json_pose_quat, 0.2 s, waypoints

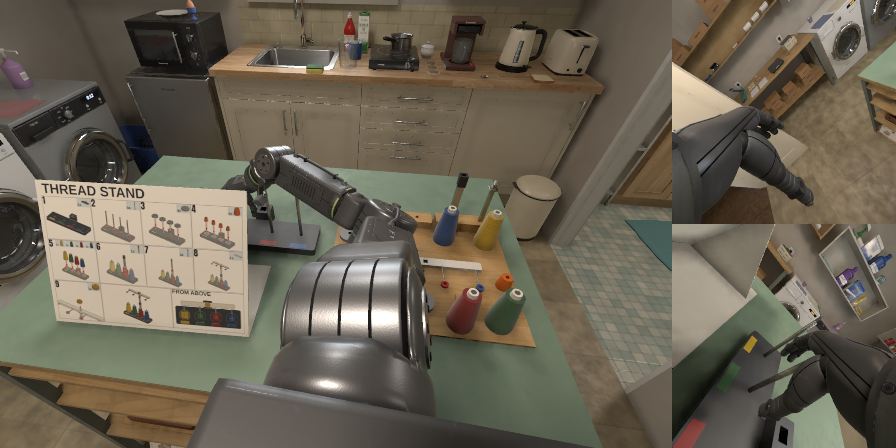R 420 -659 97, 15 -12 -98, 99 -4 16, 68, tips 13 -1 105, 20 80 106, 6 79 105, -8 34 56, -18 33 50. L 447 158 469, 0 0 -100, -100 0 0, 81, tips 13 10 103, 18 -89 104, 3 -90 105, -11 -90 102, -24 -88 86. Base. Head -80 42. Camera 67 -84 615, 13 -73 -67, -98 -17 0
{"right": {"position": [0.420, -0.659, 0.097], "rotation": [0.097, 0.720, 0.687, 0.013], "gripper": 0.068, "thumb": [0.013, -0.001, 0.105], "index": [0.020, 0.080, 0.106], "middle": [0.006, 0.079, 0.105], "ring": [-0.008, 0.034, 0.056], "little": [-0.018, 0.033, 0.050]}, "left": {"position": [0.447, 0.158, 0.469], "rotation": [0.000, -0.708, 0.707, 0.001], "gripper": 0.081, "thumb": [0.013, 0.010, 0.103], "index": [0.018, -0.089, 0.104], "middle": [0.003, -0.090, 0.105], "ring": [-0.011, -0.090, 0.102], "little": [-0.024, -0.088, 0.086]}, "base": [0.000, 0.000, 0.000], "head": [-1.397, 0.735]}

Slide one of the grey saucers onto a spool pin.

{"right": {"position": [0.420, -0.659, 0.121], "thumb": [0.013, -0.001, 0.104], "ring": [-0.009, 0.034, 0.055]}, "left": {"rotation": [0.000, -0.708, 0.707, 0.000]}}
